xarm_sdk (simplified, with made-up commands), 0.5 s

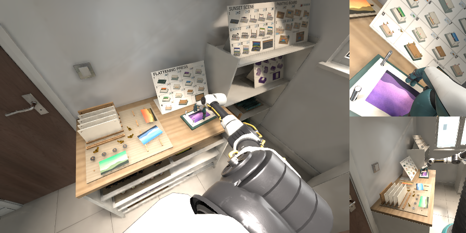R 452 -620 34, 1 0 -100, 99 -15 1, 75, tips 15 1 125, 24 91 125, 6 91 125, -10 40 66, -22 39 60. Base. Head -40 46. Camera 54 -58 707, 53 -44 -72, -64 -77 0
arm.set_servo_cartesian([451.7, -620.2, 34.0, 179.7, 0.1, 81.3])
arm.set_gripper_position(663)
arm.move_thumb(14.9, 1.4, 124.7)
arm.move_index(23.6, 91.5, 125.4)
arm.move_middle(6.3, 91.3, 125.0)
arm.move_ring(-9.7, 40.3, 66.2)
arm.move_little(-21.6, 39.2, 59.6)
base.move(0.0, 0.0, 0.0)
head.move(-40.0, 46.1)

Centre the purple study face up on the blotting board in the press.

arm.set_servo_cartesian([450.8, -620.0, 32.0, 179.9, 0.0, 81.3])
arm.set_gripper_position(464)
arm.move_thumb(14.9, 7.6, 124.7)
arm.move_index(23.6, 83.7, 125.4)
arm.move_middle(6.2, 84.2, 124.9)
arm.move_ring(-9.7, 40.3, 66.4)
arm.move_little(-21.0, 39.2, 58.8)
